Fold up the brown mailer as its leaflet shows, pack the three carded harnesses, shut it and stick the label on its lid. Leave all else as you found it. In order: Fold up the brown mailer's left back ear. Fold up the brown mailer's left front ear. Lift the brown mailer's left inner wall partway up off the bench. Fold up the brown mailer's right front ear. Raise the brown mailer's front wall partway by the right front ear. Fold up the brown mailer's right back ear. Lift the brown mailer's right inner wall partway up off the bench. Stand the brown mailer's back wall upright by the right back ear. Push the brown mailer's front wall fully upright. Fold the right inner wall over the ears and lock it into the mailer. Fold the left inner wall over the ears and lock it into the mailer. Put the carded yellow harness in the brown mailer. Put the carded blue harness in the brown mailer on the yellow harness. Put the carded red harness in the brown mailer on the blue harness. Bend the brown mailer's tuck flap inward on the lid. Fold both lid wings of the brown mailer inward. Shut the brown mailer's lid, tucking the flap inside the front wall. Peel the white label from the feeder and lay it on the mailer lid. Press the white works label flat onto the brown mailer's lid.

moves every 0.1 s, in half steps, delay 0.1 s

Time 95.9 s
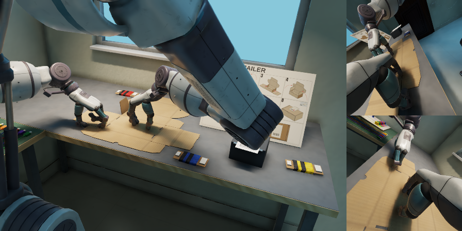C526 R474642504501600500414501551047t520524653i530590654m506593654e553578396 L423649498509600499401509512028t524476633i525410635m508446593e318584425

Lt501498501
R505536495i500505502
Ri500507502 L512512499
Rt506496500i500508501 Lt501497500
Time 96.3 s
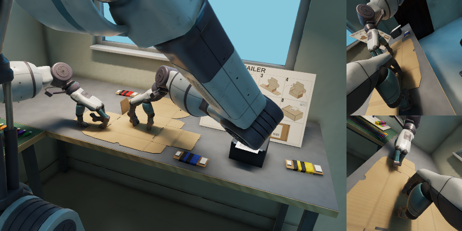C526 R474642504500600500414500551049t521521653i530588654m506593654e553578396 L424648498509600499401509512029t524477634i525410635m508446593e319584426

Rt506496501i500509501 L512508499t501496500
Rt506496501i500510501 L512498499
Rt506497501i500510501 L512490499t501495500
Ri500511501 L512482499t502494499
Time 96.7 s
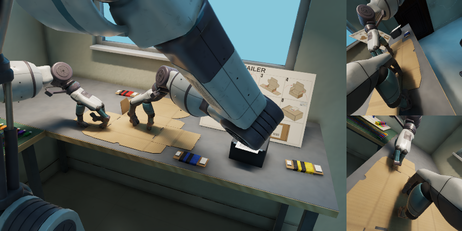C526 R474642504500600500414500551049t521521653i530589654m506593654e553578396 L424648498509600499401509512029t523477635i525410635m508446593e319584426

Ri500512501 L514474498t502493497
Rt505497501i500513501 L517468495
L525464493t502492496
Rt505497501i500512502 L532462489t502491496
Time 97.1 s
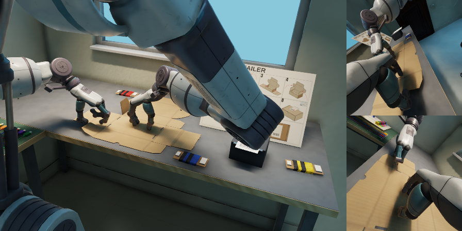C526 R474642504501600500414501551050t522522653i530591654m506593654e553577396 L425642497509600499401509512030t523478635i525410635m508446593e318583426

Ri500512502m499500501 L542466487t502491496
Rt505498501 L551472482
Rt504498501 L557484481
Ri500512501 L559496480
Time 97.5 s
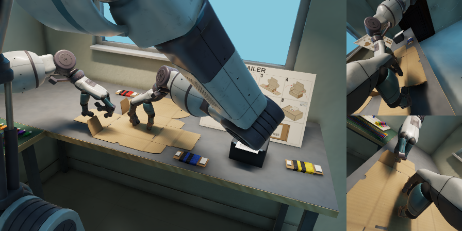C526 R475642504500600500414500551049t522523653i530592655m505594655e554577396 L432634495509600499401509512023t525471630i525410635m508446593e319582428

Rm500499500 L553510482
L550522485t500501503
L546530486t499504504
Rt504496500 L542536487t499507505
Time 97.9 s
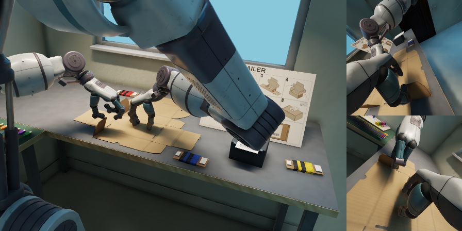C526 R475642504500600500414500551049t522523654i530593655m505594655e554577396 L443635491509600499401509512019t526468630i525410635m508446593e325586429

Ri500512500 L541532489499500498500t499506503
Rt503496500m501499499 L535532491t499505502
Rm501499500 L527532493
L519528495
